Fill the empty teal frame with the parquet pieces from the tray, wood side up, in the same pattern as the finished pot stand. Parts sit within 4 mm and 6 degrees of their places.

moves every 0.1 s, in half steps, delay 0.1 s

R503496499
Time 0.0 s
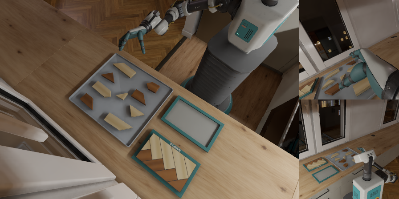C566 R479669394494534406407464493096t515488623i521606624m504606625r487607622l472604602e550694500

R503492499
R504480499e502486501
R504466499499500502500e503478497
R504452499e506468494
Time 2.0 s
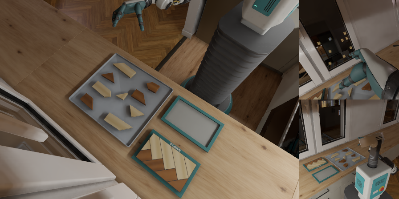C566 R479630394493534406407464493096t515488623i521606624m504606625r487607622l472604602e553663493

R503482499e505474504
hold
R503498499501500498500
hold
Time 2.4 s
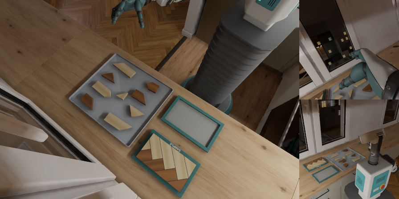C566 R479627394493534406407464493096t515488623i521606624m504606625r487607622l472604602e554658492

hold
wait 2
Rr500499500
Ri501500500m501500500r500480501l501492504
Ri502500500m502500500r501448487l503463506
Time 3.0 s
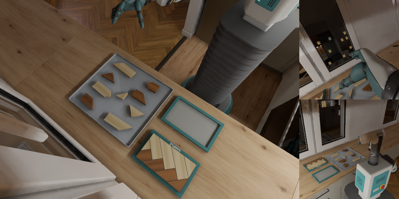C566 R479627394494534406407465493096t515488623i521606624m504606625r487606622l472604602e554658492

Ri502500500r502437457l507439486
Rr502458447l506447460
Rr502486461l505473456
Rr501499487l501496474
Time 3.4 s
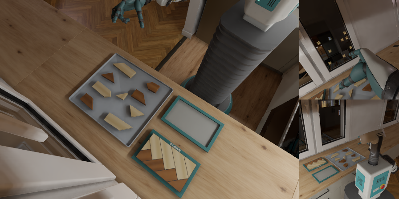C566 R479627394494534406407465493096t515488623i523606624m506606625r489540576l479539579e554658492

Rr500500498l500500491
Rt500505501i501493501m500494500r500500497l500501494
Rt500512501i501485501m500488500l500500496
Rt500513501i500486501m500488500
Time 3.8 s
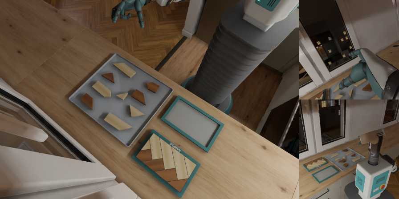C566 R479627394494534406407465493096t515491624i524601625m506603625r490540568l479539561e554658492

Rt500512500i500495500m500488500
Rt500505500i500496500m500495500
Rt500501500i500501500m501500500
Rt500507500i500496500m500498500r500500499l500500499
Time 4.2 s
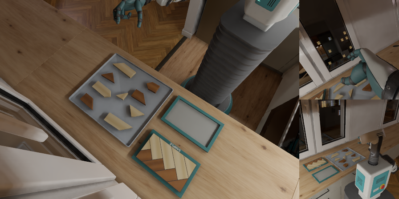C566 R479627394494534406407465493071t515504624i524590626m506590625r490540566l479539560e554658492

Rt500501500i500501500m501500500
Rt500507500i500497500m500496500
Rt500498500i500499500m500499500
Ri500499500l500500501
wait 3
R503494497
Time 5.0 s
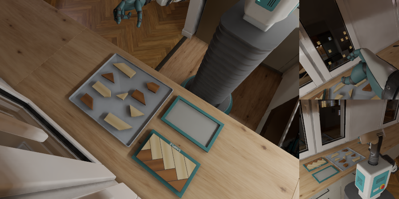C566 R479627394494534406407465493068t515505624i524588626m506589625r490540566l478539560e554658492

hold
hold
R503496497
hold
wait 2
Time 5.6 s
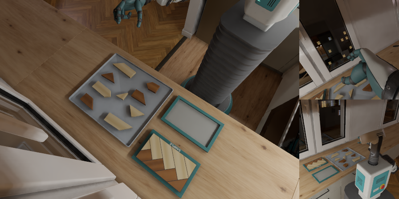C566 R479626394494534406407465493068t515505624i524588626m506589625r490540566l478539560e553658492

B499498503
B498495506
B498491511
R501498503 B497488514
B496485518
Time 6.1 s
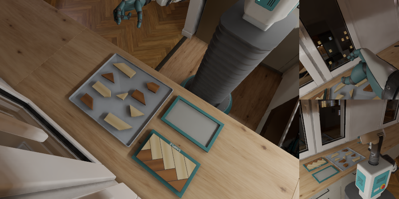C566 R479626393495534406407464492068t515505624i524588626m506589625r490540566l478539560e552658492

B495482521
B494479525
B493477529
B493474532
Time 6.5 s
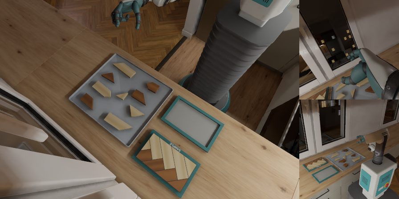C566 R477626389502534406408465485068t515505624i524588626m506589625r490540566l478539560e542658494

B493471535
B492469538
B491467540
B491464543
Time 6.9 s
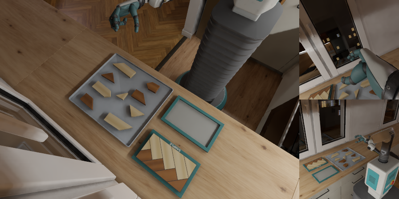C566 R477626384510534407409465477068t515505624i524588626m506589625r490540566l478539560e532658494

B490462546
B490460549
B490459550
B490458551
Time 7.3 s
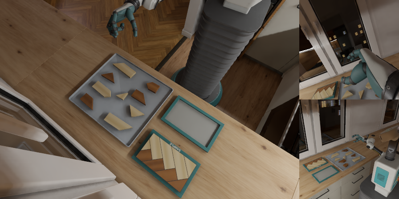C566 R476626376525534409414464463068t515505624i524588626m506589625r490540566l478539560e512658493

B489456553
B488456554
B488454556
B489454556
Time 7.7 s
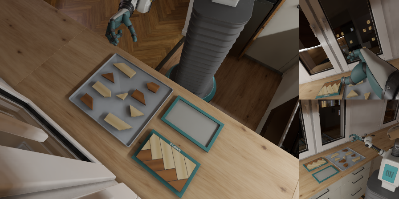C566 R477626368537534414420464452068t515505624i524588626m506589625r490540566l478539560e498658490

B489453557
B488454556
B488453556
B489453557
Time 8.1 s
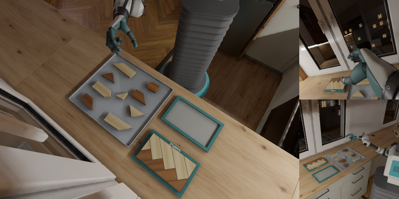C566 R479626358552534422430465438068t515505624i524588626m506589625r490540566l478539560e476658480

B489454556
B489455555
B489456553
B489457552
